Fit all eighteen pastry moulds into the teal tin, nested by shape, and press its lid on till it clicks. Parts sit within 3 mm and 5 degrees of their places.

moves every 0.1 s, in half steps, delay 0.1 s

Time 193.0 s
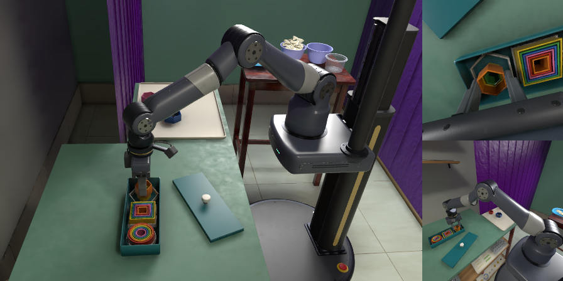C535 R463681447500600500512500401041e527586489

R502508502
R500508502
R500508502
R502508504
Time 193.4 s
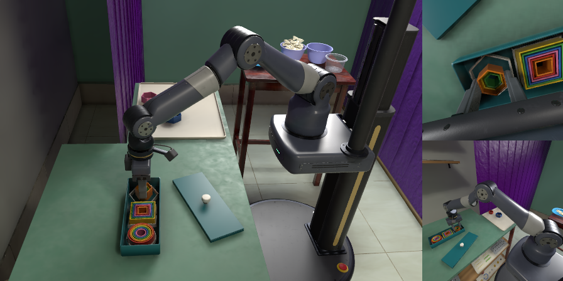C535 R463683447500600500512500401041e527588488

R502506504
R502504502
hold
R502500502
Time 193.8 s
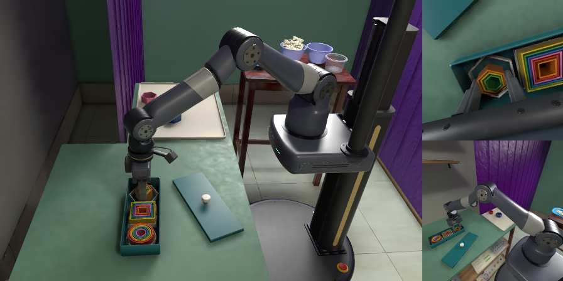C535 R463685447500600500512500401041e526588488

hold
hold
R502498502500500500510
R502498502500500500508
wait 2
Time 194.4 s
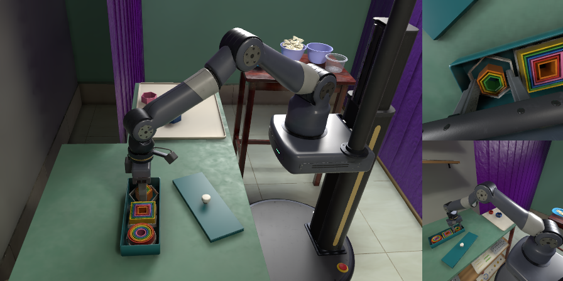C535 R463685447500600500512500401050e526589488

R500492502
R500480502
R503464508
R503454518
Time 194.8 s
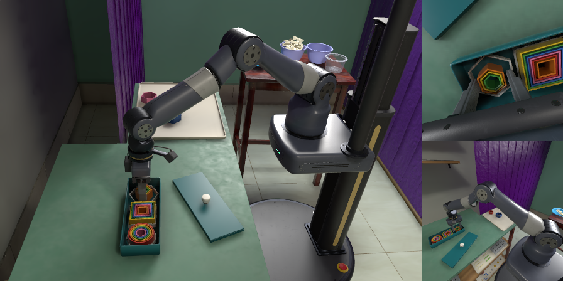C535 R463684447500600500512500401049e527588488

R501456542500502502515
R502470572
R504480596500502502500
R502488602500504504500
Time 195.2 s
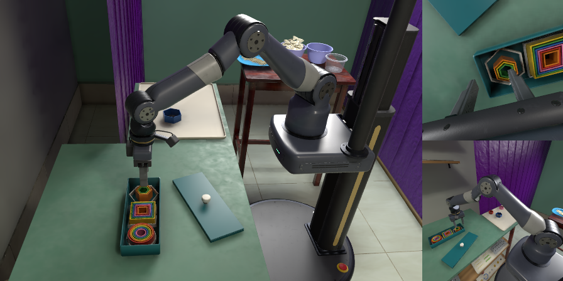C535 R463676456499600500511500401059e529579494

R501492606500504506500
R501494608500506506500
R499496608501506508500
R497498609501506508500
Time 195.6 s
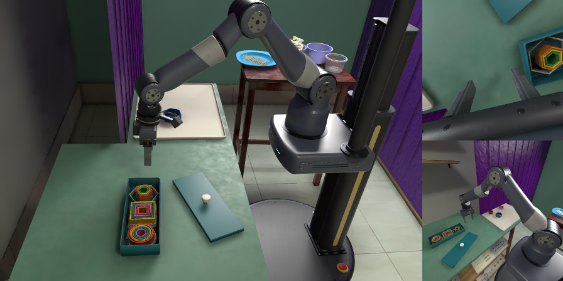C535 R463674479496600500507500400064e531570506

R495498607501508508500
R493498607501508508500
R491496607501508508500
R489498607501508508500
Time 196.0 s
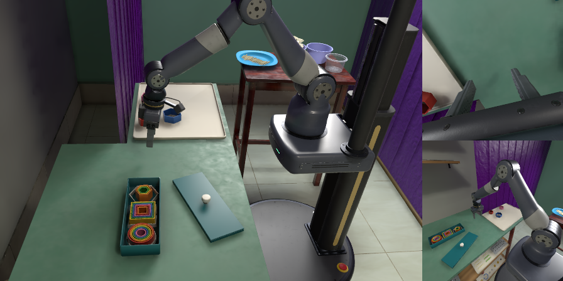C535 R461674503489599500502500400064e533565518

R484498606501506508500
R480498604501506508500
R476500602501506508500
R472500603501506508500
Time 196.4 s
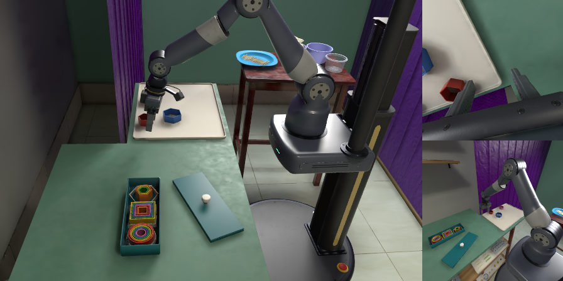C535 R457674526483599501497500400064e533564529

R467504593500506506500
R468512577500504504500
R472516556500504504500
R483514534
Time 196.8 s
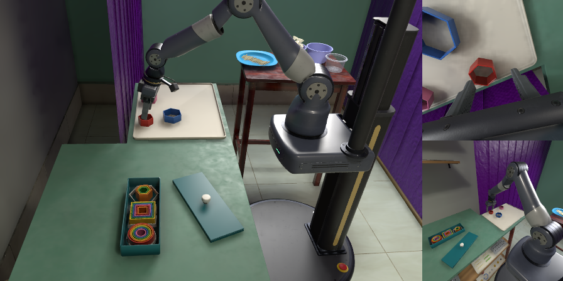C535 R449676546479598501493499400064e529568539

R489510517
hold
R500498502
hold
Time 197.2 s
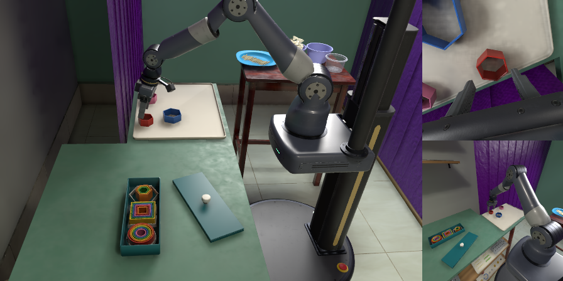C535 R446678551478598501492500400064e527571541

hold
hold
hold
R504498498
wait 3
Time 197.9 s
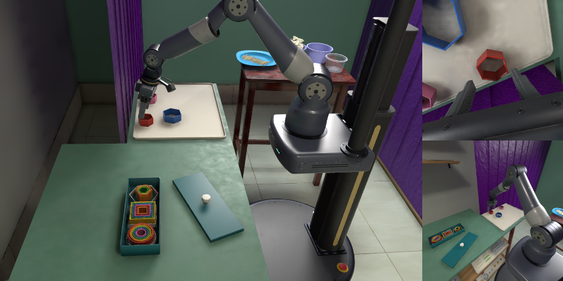C535 R447678550478598501492500400064e527571541

R506506496
R511514493500500498500
R512522495499498492500
R508528497499496490500
R504524500499498490500
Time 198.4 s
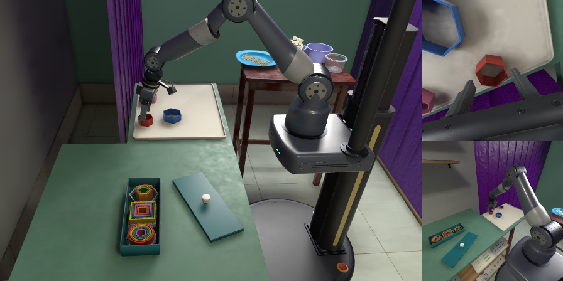C535 R448681550481598501492500400064e526572540

R504512500499498492500
hold
R502500500
R502498500500500500476
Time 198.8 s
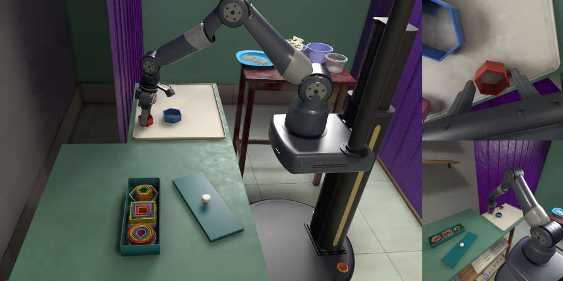C535 R449685549486599501494500400064e523575541

hold
hold
hold
hold
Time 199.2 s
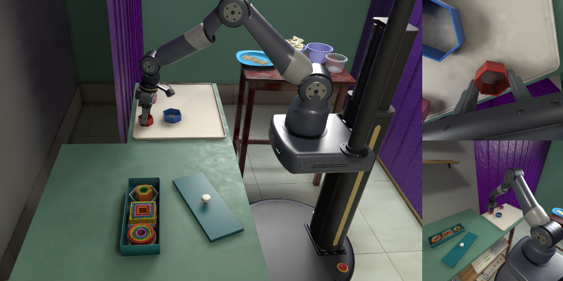C535 R449685549486599501494500400050e523575541

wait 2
R500486502
R502470500
R506450496
R509436485
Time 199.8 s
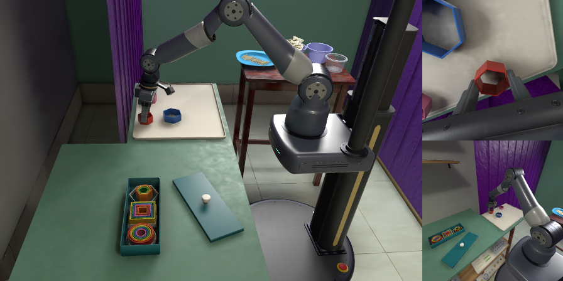C535 R448683549486599501494500400049e524574541

R519442456
R532460425500498500500
R537478409
R534488401500496500500
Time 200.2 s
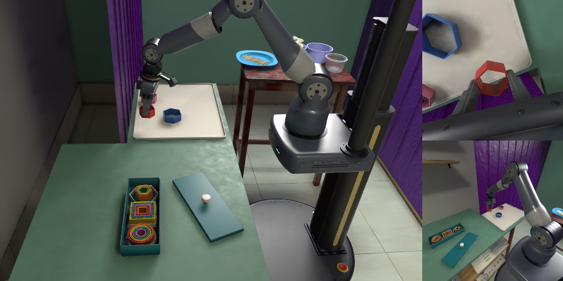C535 R453670540486599501495500400049e531566535

R528496399500494500500
R524498398500494500500
R520498398498494500500
R518498396498494500500
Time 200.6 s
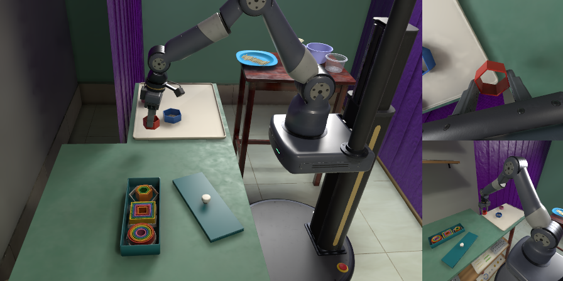C535 R459669518486599501498501400049e535562525

R514500397500494500500
R510500397500494500500
R508498395498494500500
R508498395498494500500
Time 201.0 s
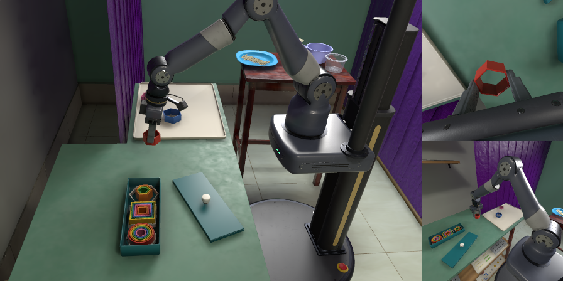C535 R462669495486599500503501400049e536563514

R506500397498492500500
R502504398498494500500
R502508396500494500500
R500512400500494500500
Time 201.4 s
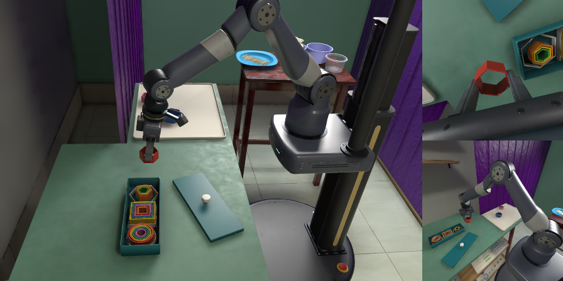C535 R463670471486599499508500400049e536567503

R499516414
R498518428498496500500
R500514450
R502508472
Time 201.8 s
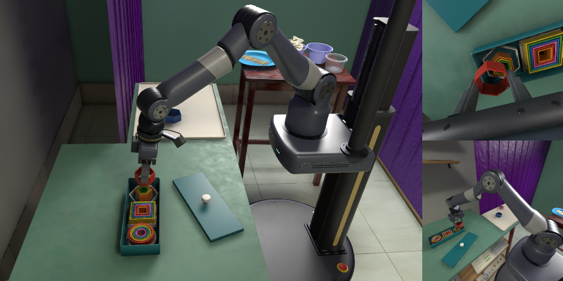C535 R463673451487599499511500401049e534575492

R501504490
R500500500
hold
hold
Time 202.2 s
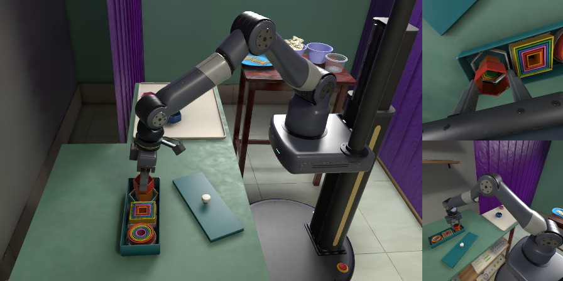C535 R463675447486599498512500401049e533578490

hold
hold
hold
R500496504
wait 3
R502500504
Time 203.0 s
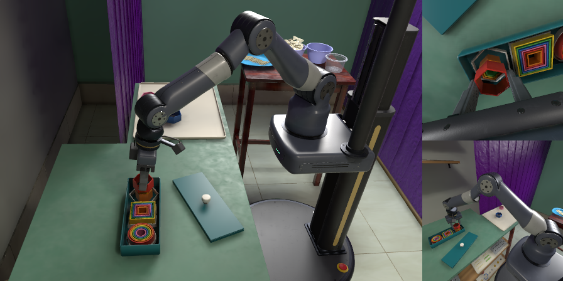C535 R463675447486599498512500401049e533578490

R502504504
R500508502
R500508502
R502508502
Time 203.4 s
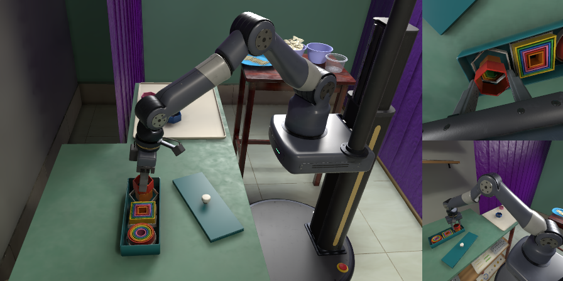C535 R463676447486599498512500401049e533578490

R502508504
R502508502
R502508502
R502508502
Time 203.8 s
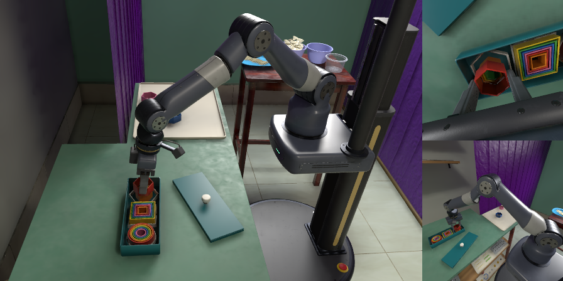C535 R463679447486599498512500401049e532579489

R502508502
R502508502
R502508502
R500508502
